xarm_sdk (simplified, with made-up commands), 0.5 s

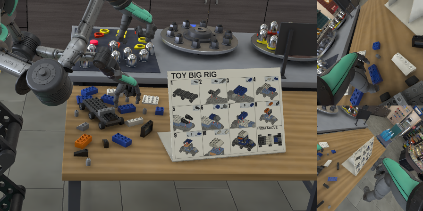R 500 -131 416, 0 0 -100, 96 29 0, 36, tips 15 12 112, 15 82 114, 6 43 74, -10 40 66, -21 39 59. L 518 217 36, 0 0 -100, -93 -37 0, 50, tips 14 -2 124, 14 -91 125, 7 -44 74, -10 -40 66, -22 -40 59. Base. Camera 344 -1588 969, 14 88 -46, 99 -12 8
right.set_servo_cartesian([499.9, -130.7, 416.4, 179.9, -0.2, 106.9])
right.set_gripper_position(320)
right.move_thumb(15.5, 11.5, 112.2)
right.move_index(15.2, 81.9, 113.5)
right.move_middle(6.0, 43.5, 74.3)
right.move_ring(-9.7, 40.2, 65.9)
right.move_little(-21.2, 39.0, 59.3)
left.set_servo_cartesian([517.6, 217.3, 36.5, 179.9, 0.1, -68.2])
left.set_gripper_position(446)
left.move_thumb(14.5, -2.1, 124.4)
left.move_index(14.5, -91.3, 125.3)
left.move_middle(6.5, -43.7, 73.9)
left.move_ring(-9.8, -40.3, 66.2)
left.move_little(-21.6, -39.5, 59.4)
base.move(0.0, 0.0, 0.0)

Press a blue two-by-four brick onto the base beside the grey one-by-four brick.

right.set_servo_cartesian([499.9, -130.6, 416.4, 179.9, -0.2, 106.9])
right.set_gripper_position(325)
right.move_thumb(15.4, 11.5, 112.2)
right.move_index(15.3, 82.5, 113.2)
right.move_middle(6.1, 43.5, 74.4)
right.move_ring(-9.8, 40.6, 65.7)
right.move_little(-20.8, 38.6, 58.8)
left.set_servo_cartesian([518.3, 217.4, 18.7, 180.0, 0.0, -68.2])
left.set_gripper_position(426)
left.move_thumb(15.5, -5.1, 124.4)
left.move_index(15.5, -88.3, 125.3)
left.move_middle(6.6, -43.5, 73.5)
left.move_ring(-9.8, -40.2, 65.8)
left.move_little(-21.4, -39.6, 59.3)
base.move(0.0, 0.1, 0.0)
